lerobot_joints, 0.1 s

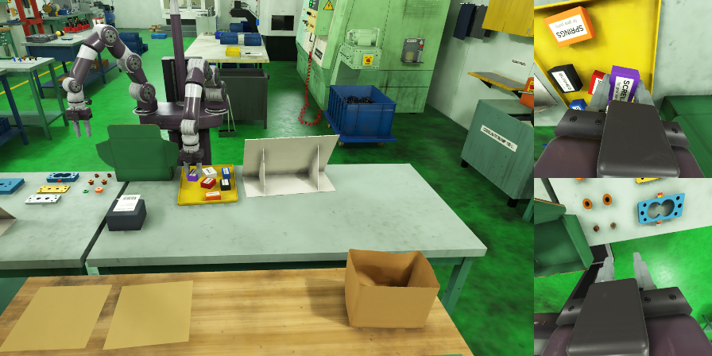R joints 43 17 7 117 4 36 -45, 324 -419 1061, 5 0 -100, 0 -100 0, 36. L joints -11 48 8 88 0 35 -2, 512 99 936, 1 0 -100, -23 -97 0, 44. Torso joints 769. Base. Camera 1906 307 1695, -87 8 -49, 8 100 2
{"right_j1.pos": 42.6, "right_j2.pos": 16.7, "right_j3.pos": 7.4, "right_j4.pos": 117.2, "right_j5.pos": 3.7, "right_j6.pos": 36.5, "right_j7.pos": -45.3, "right_grip.pos": 39, "left_j1.pos": -11.1, "left_j2.pos": 47.8, "left_j3.pos": 8.3, "left_j4.pos": 87.7, "left_j5.pos": 0.1, "left_j6.pos": 35.5, "left_j7.pos": -2.1, "left_grip.pos": 46, "t1.pos": 768.6, "forward.pos": 0.0, "left.pos": 0.0, "turn_left.pos": 0.0}

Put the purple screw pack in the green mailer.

{"right_j1.pos": 42.5, "right_j2.pos": 16.8, "right_j3.pos": 7.4, "right_j4.pos": 117.1, "right_j5.pos": 3.7, "right_j6.pos": 36.4, "right_j7.pos": -45.2, "right_grip.pos": 39, "left_j1.pos": -10.0, "left_j2.pos": 36.0, "left_j3.pos": 13.4, "left_j4.pos": 102.8, "left_j5.pos": 0.8, "left_j6.pos": 27.9, "left_j7.pos": -14.3, "left_grip.pos": 36, "t1.pos": 768.6, "forward.pos": 0.0, "left.pos": 0.1, "turn_left.pos": 0.0}
